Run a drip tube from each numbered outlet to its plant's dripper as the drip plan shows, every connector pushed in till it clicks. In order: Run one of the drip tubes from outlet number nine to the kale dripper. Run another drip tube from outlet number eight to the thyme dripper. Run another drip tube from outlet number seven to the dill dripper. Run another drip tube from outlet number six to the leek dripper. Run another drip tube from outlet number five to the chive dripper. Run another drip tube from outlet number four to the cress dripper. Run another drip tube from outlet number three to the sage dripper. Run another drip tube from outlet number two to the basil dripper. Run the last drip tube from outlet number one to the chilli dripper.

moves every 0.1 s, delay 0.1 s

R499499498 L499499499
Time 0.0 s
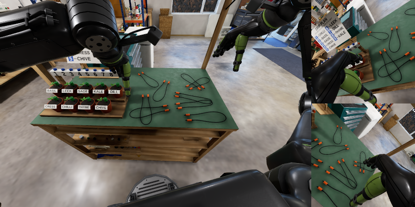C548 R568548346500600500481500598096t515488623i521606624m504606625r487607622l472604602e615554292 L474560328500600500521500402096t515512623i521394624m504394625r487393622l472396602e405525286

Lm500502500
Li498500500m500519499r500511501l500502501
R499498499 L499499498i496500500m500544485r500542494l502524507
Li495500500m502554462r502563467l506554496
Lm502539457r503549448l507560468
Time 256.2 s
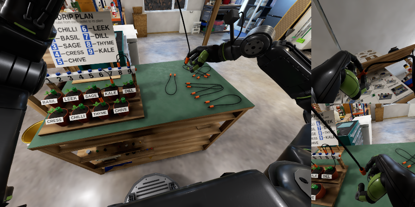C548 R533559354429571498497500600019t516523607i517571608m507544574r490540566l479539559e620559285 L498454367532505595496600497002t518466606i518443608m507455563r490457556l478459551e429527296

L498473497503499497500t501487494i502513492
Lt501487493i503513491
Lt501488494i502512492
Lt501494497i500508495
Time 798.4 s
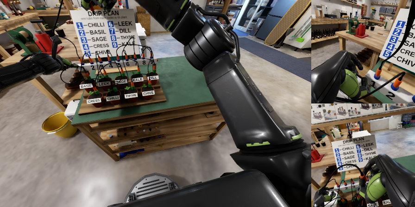C548 R445514373433569526526489596002t518534606i519556608m507545562r490543556l478542550e533525316 L381574391519567572589519459011t517472606i518435607m507456574r490460566l479461559e383541270

L489473458498498498500
L489476456497498498500
L489479454497498497500
Rt500507497 L490480453497497496500e487498461
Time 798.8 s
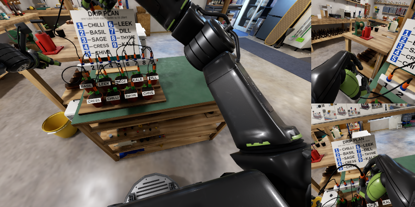C548 R445514373433569526526489596002t518534606i519556608m507545562r490543556l478542550e533525316 L375562373519568571591516461011t517472606i518435607m507456574r490460566l479461559e374537254

L490481453497497496500e489500462
L490481454497497496500e491504463
L490481454497497497500e493506465
L490481453497498497500
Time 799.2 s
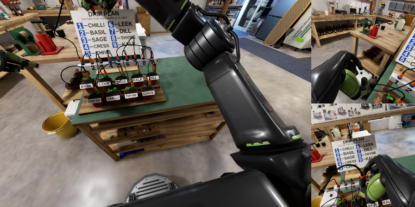C548 R445514373433569526526489596002t518534606i519557608m507545562r490543556l478542550e533526316 L370554353519569570593509465011t517472606i518435607m507456574r490460566l479461559e369538237

L489480453497498496500
L489481453497497496500
L490481455497497497500
L494486469498498498500
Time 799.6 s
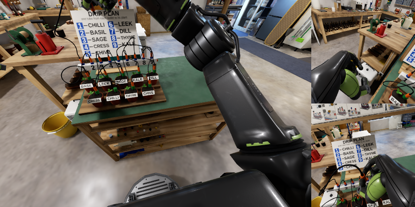C548 R445514373433569526526489596002t518534606i519557608m507545562r490543556l478542550e533526316 L365547333520571568595503469011t517472606i518435607m507456574r490460566l479461559e367543222

hold
hold
hold
hold
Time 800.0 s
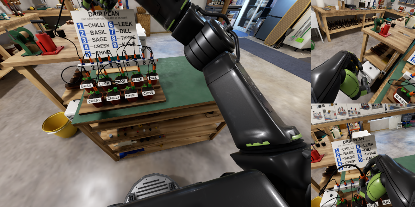C548 R445514373433569526526489596002t518534606i519557608m507545562r490543556l478542550e533526317 L363544325520571567596500471011t517472606i518435607m507456574r490460566l479461559e367545218

L501498498
hold
L501497498
hold
